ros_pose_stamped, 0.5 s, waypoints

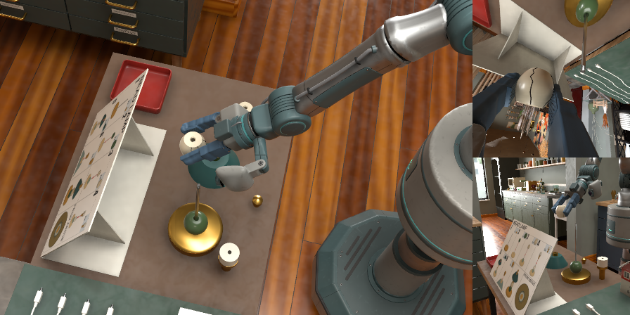R 557 459 1070, 57 50 -65, -66 75 0, 53. Base. Camera 187 976 2241, 22 -43 -88, -81 -58 8
pose: {position: {x: 0.5571, y: 0.4586, z: 1.0702}, orientation: {x: -0.321, y: 0.850, z: 0.150, w: 0.390}}
gripper: {position: 0.0535}
base: {forward: 0.0000, left: 0.0000, turn_left: 0.000}

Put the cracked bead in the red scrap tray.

pose: {position: {x: 0.6870, y: 0.3457, z: 0.9770}, orientation: {x: -0.220, y: 0.881, z: 0.098, w: 0.408}}
gripper: {position: 0.0461}
